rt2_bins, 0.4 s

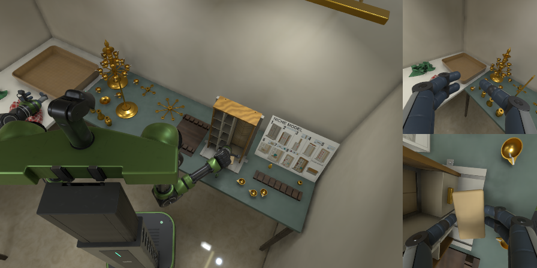R 359 -560 913, 20 -18 -96, -93 26 -24, 47, tips 0 -32 145, 12 32 147, -12 32 147. L 501 436 1297, 91 25 -35, 26 -97 0, 34, tips 0 26 145, 12 -25 147, -12 -25 146. Base. Camera -377 -296 2276, 56 -7 -83, -3 -100 6

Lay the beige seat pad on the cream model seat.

0 138 109 131 138 115 103 189 128 128 128 128 128 128 128 128 128 128 128 128 128 128 128 187 128 128 128 128 128 128 128 128 128 128 128 128
